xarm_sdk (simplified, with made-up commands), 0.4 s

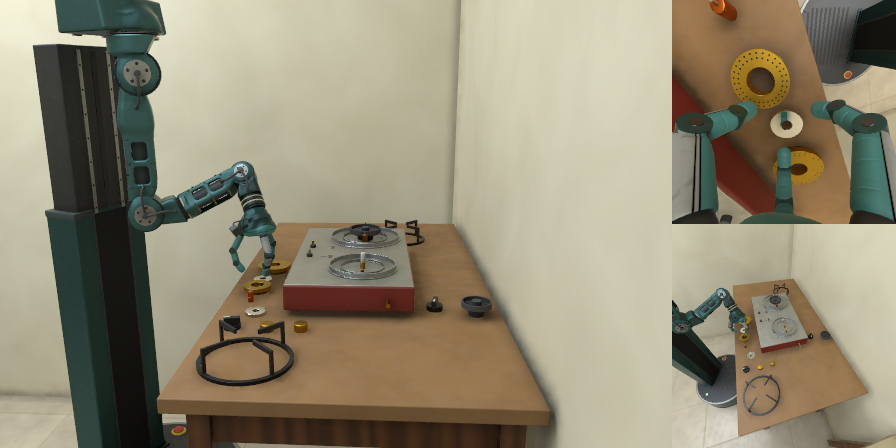R 317 128 48, 0 0 -100, -86 51 0, 70, tips 0 -43 152, 37 21 152, -37 22 152. Base. Camera 1165 -1065 527, -45 86 -24, 89 46 -1
arm.set_servo_cartesian([316.9, 127.9, 48.4, -179.9, 0.0, -120.9])
arm.set_gripper_position(401)
arm.move_thumb(0.0, -43.3, 152.1)
arm.move_index(37.2, 21.5, 151.9)
arm.move_middle(-37.5, 21.6, 152.1)
base.move(0.0, 0.0, 0.0)

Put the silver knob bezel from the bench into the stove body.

arm.set_servo_cartesian([316.1, 130.9, 48.4, -179.9, 0.0, -114.8])
arm.set_gripper_position(382)
arm.move_thumb(0.0, -40.3, 151.6)
arm.move_index(33.7, 19.5, 151.4)
arm.move_middle(-33.5, 19.6, 151.5)
